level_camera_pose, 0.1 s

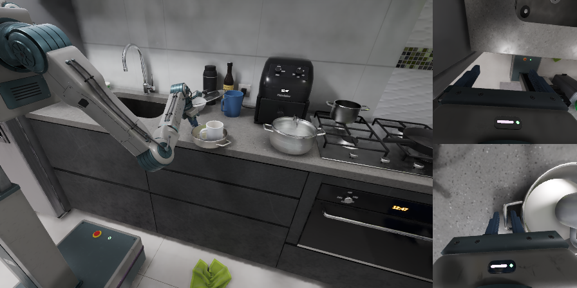R -97 480 964, 28 93 24, 65 0 -76, 25. L -939 212 1122, 0 100 0, 96 0 -28, 110. Camera 1411, 2 52 85, 100 -3 0
R476620491528593524565500424025 L265553530500600500596500472110

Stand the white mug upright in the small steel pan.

R476620491528593524565500424003
